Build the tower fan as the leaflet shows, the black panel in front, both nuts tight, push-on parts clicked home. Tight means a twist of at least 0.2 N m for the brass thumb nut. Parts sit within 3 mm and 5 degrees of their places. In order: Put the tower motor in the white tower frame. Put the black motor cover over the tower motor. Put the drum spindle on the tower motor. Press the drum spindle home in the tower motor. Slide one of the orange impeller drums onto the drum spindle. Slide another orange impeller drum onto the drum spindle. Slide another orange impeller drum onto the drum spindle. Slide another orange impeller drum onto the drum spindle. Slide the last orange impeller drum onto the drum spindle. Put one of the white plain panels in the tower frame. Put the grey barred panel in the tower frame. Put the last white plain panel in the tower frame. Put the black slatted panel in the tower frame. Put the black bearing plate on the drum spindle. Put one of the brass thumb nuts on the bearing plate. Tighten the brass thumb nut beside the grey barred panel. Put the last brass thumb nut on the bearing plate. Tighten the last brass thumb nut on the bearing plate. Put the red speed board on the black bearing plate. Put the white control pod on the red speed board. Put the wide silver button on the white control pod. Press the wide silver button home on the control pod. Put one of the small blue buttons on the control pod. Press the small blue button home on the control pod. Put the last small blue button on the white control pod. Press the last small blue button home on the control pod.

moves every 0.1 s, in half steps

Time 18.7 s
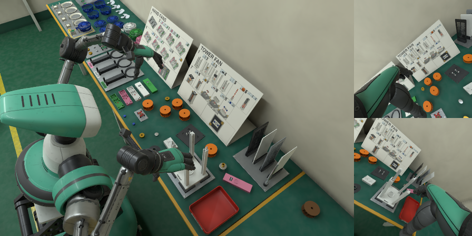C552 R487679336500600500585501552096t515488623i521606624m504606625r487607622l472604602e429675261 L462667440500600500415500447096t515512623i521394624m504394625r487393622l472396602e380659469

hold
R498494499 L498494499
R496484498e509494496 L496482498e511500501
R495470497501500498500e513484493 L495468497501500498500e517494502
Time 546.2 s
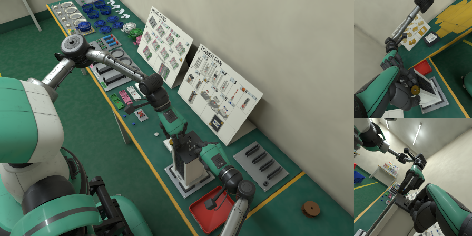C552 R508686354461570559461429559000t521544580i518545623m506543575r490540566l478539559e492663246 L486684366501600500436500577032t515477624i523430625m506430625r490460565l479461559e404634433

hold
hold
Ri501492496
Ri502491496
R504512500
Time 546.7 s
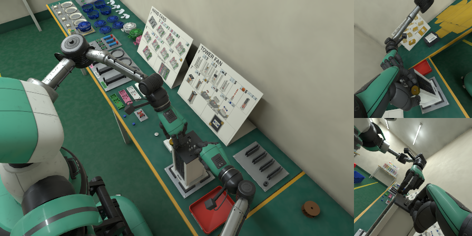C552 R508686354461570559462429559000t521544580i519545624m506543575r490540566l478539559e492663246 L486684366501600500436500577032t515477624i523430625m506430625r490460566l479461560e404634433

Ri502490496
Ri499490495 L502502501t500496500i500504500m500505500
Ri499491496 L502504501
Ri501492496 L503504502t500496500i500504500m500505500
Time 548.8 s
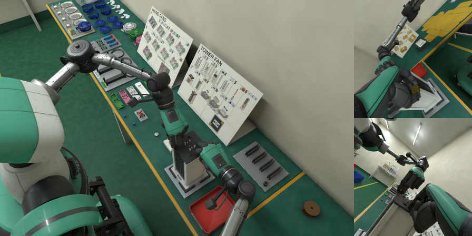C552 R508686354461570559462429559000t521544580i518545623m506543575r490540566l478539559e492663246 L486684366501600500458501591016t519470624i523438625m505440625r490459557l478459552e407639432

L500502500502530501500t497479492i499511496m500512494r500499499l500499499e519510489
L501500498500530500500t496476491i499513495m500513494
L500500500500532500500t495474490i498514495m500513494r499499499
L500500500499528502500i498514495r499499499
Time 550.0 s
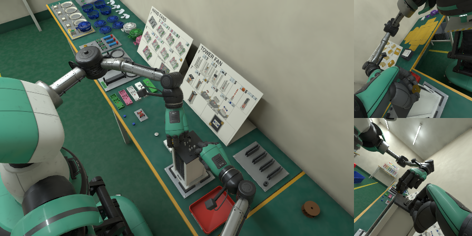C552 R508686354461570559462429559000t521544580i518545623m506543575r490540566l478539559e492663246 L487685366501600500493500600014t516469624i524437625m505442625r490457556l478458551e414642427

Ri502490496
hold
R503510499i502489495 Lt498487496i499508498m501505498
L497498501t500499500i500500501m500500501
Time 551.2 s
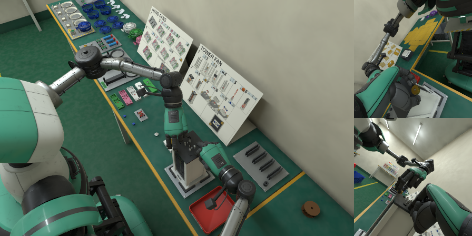C552 R508686355461570559461429559000t521543581i518544623m506543575r490540566l478539559e492663246 L486684366501600500494500600033t515477624i524430625m506428625r490459561l478461555e414642427

Ri502492496 Lm501501500r500500502l501500503
Lr500500502l501500502
Ri501493496 Lm500501500r500500502
Ri501493497 L503484499r500500502l500500502
Ri501493497 L503458499
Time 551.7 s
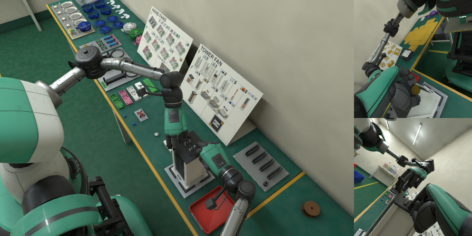C552 R508686355461570559462429559000t521544581i518545623m506543575r490540566l478539559e492663246 L486683366501600500494500600033t515477624i524430625m506429625r490459564l479461558e414642427

Ri501493497 L500442500
Ri500495497 L500442500r500501501e499470494
Ri500495498 L502458501
Ri500494497 L503480499
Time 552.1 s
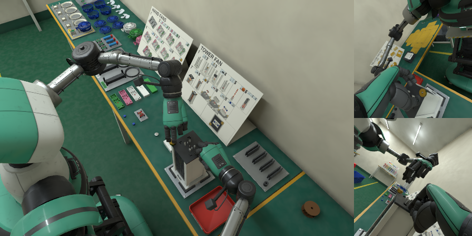C552 R508687354461570559462429559000t521544580i517546624m506543575r490540566l478539559e492663246 L486671366501600500494500600032t515477624i524430625m506429625r490460566l479461559e415636425

Ri500492497
R502512501i500494497
hold
Ri499495498 Lt500501500i500498500m500501500
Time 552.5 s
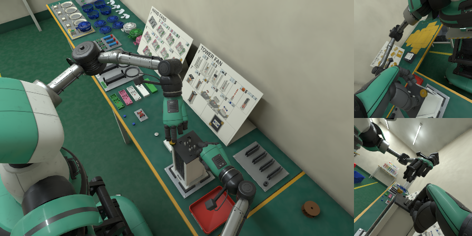C552 R508687354461570559462429559000t521544580i518546624m506543575r490540566l478539559e492663246 L486671366501600500494500600032t515477624i524430625m506429625r490460566l479461559e415636425

Ri499496498 Lt500508502i499489502m499508496
Lt500520502i496477502m499519479
Lt500529499i495471499m500525460
Ri499496498 Lt500526497i494477496m501516459
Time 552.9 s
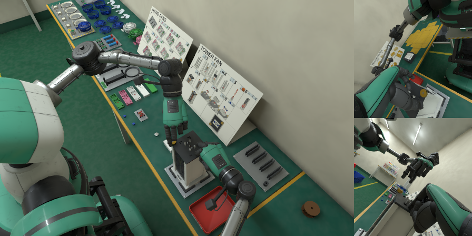C552 R508687354461570559462429559000t521543580i517546624m506543575r490540566l478539559e492663246 L486671366501600500494500600053t515497626i520406627m505451601r490460566l479461559e415636425

Li495489497m501504477
Li497496498m501502492
Lm500500496
Ri499497498 Lm500500496
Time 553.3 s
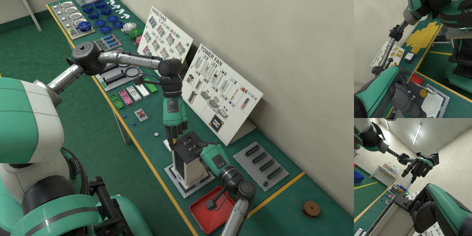C552 R508687354461570559462429559000t521543580i517546624m506543575r490540566l478539559e492663246 L486671366501600500494500600071t515512623i515395624m506457577r490460566l479461559e415636425

hold
R502504501 L498502506499496502500t500492502i499510502
R505478496 L487508527499484502500t500486502i499516502
R514450485e495502492 L476514549500472500500t500484501i500516501
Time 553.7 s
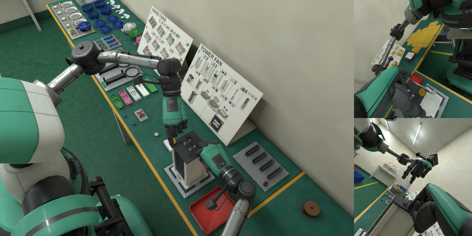C552 R509685354461571559462429559000t521543581i518544623m506543575r490540566l478539559e492663246 L485672368500600500489500599060t515505625i515404625m506456574r490460566l479461559e412637428

R526434464499502497500i498503501e489506484 L470518557498464499500t500489500i500512500
R532440442497504498500i499505502e486504477 L466518557498464499500t500491500i500512500
R532454435489512498500e481490466 L467522555500464500500t500488500i500511500
R529468440479520499500i500502501 L470524554500464500500t500489500i500505500
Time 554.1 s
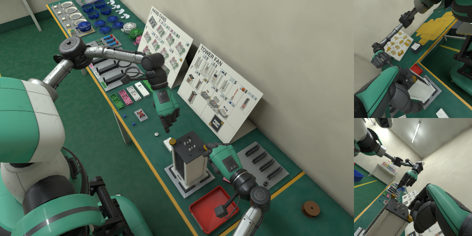C552 R515673343465573558463432564000t521544581i517548624m506543575r490540566l478539559e489663241 L479676381500600500463500593036t515490625i515421625m506456574r490460566l479461559e397638437

R523478450476524496500 L470524554500464500500t500499500i500503500
R517486459476524496500 L469530556500464500500t501491499i501513498m500500498r500500498l500499499
R514486464476524496500 L470530554500464500500t500498500i500501500m500501500r500500501l501500500e430506519
R514488464476524496500 L471532553500464500500t501491499i501506499m500500499r500500499e434506514
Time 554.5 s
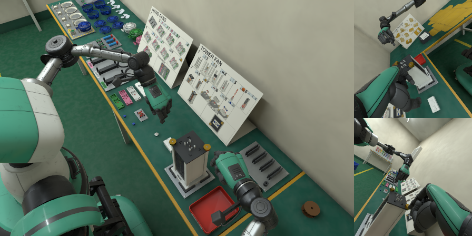C552 R520669333477584549475446580000t521544580i518548625m506543575r490540566l478539559e484656232 L472682392501600500439501579023t515481624i515430625m506457573r490460565l479461559e382640442

R514490464476524496500 L472532551500464500500t500502500i500494501m500500501r500500501l500500501e436510511
R514488464476524496500 L473532549500464500500e438510508
R514490464475526498500 L471536548500464500500e443510504
R516488465475526498500 L473536549500464500500
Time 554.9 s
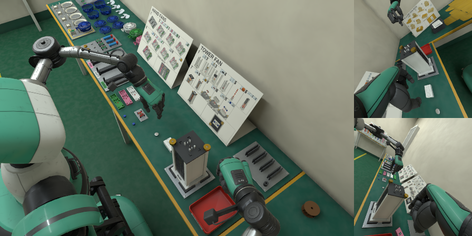C552 R524668325487592537491462592000t521544580i518548625m506543575r490540566l478539559e480652227 L466690403501600500420501560027t515482624i515424626m506457574r490460566l478461560e368642444

R514488466476524496500 L474536548500464500500
R514490464476524496500 L474536548502464501500
R514490464476524496500 L474534548502464501500
R516490465474524495500 L474536545500464500500
